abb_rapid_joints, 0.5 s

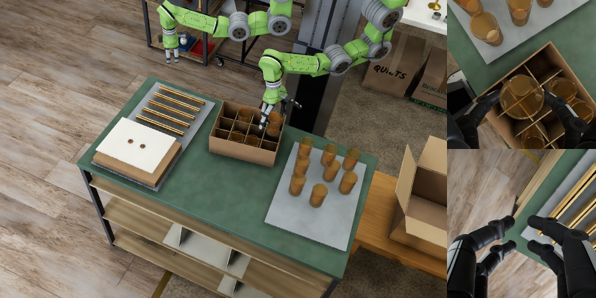R joints 66 -4 67 45 127 138 25, 268 -617 147, 0 0 -100, 81 59 0, 15, tips 19 -15 146, 18 15 147, -18 15 146, -18 -15 147. L joints -44 -9 77 44 44 -154 -110, 443 -34 197, 17 30 -94, 87 -50 0, 126, tips 18 98 131, 18 -104 128, -18 -33 148, -18 35 148. Torso joints 774. Base. Camera 1588 208 1482, -56 -23 -79, -42 91 3
T_ROB_R: MoveAbsJ [65.9,-3.6,67.0,44.7,127.2,138.5,25.1], vmax, fine, tool0;
T_ROB_R: g_MoveTo 14.8;
T_ROB_R: Set_thumb [18.7,-15.4,146.4];
T_ROB_R: Set_index [18.4,15.4,146.8];
T_ROB_R: Set_middle [-18.4,15.2,146.2];
T_ROB_R: Set_ring [-18.4,-15.2,146.7];
T_ROB_L: MoveAbsJ [-43.7,-9.0,76.9,43.8,43.5,-153.7,-110.0], vmax, fine, tool0;
T_ROB_L: g_MoveTo 126.1;
T_ROB_L: Set_thumb [18.4,98.2,130.9];
T_ROB_L: Set_index [18.4,-103.6,128.0];
T_ROB_L: Set_middle [-18.4,-33.3,148.1];
T_ROB_L: Set_ring [-18.4,35.1,148.4];
Set_torso [774.4];
Set_base [0.0,0.0,0.0];

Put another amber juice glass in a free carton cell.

T_ROB_R: MoveAbsJ [65.9,-3.6,67.2,44.6,127.0,138.7,24.9], vmax, fine, tool0;
T_ROB_R: g_MoveTo 14.5;
T_ROB_R: Set_thumb [18.7,-15.5,146.4];
T_ROB_R: Set_index [18.4,15.8,146.8];
T_ROB_R: Set_middle [-18.4,16.0,146.2];
T_ROB_R: Set_ring [-18.4,-15.3,146.7];
T_ROB_L: MoveAbsJ [-43.6,-10.2,69.2,45.1,31.7,-137.3,-120.5], vmax, fine, tool0;
T_ROB_L: Set_thumb [18.4,98.5,130.4];
T_ROB_L: Set_middle [-18.4,-17.1,144.8];
T_ROB_L: Set_ring [-18.4,20.2,146.3];
Set_torso [773.0];
Set_base [-0.1,0.0,0.0];
